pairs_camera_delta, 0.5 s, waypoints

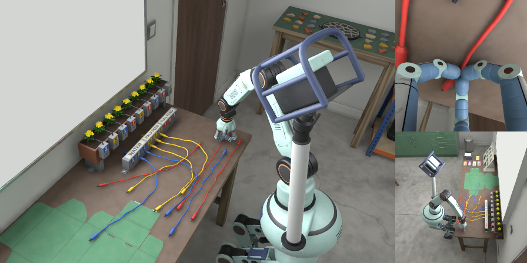R 136 37 1849, -1 67 74, -86 -38 33, 2, tips 0 -10 133, 6 5 133, -7 5 130. Base. Camera 1228, 8 -75 -65

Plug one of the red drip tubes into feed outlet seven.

position x=+2 y=-17 z=-15 grip=-1 thumb thumb_x=+0 thumb_y=+15 thumb_z=-10 index index_x=-16 index_y=-10 index_z=-15 middle middle_x=+13 middle_y=-9 middle_z=-11 | base forward=+0 left=+0 turn_left=+0.0
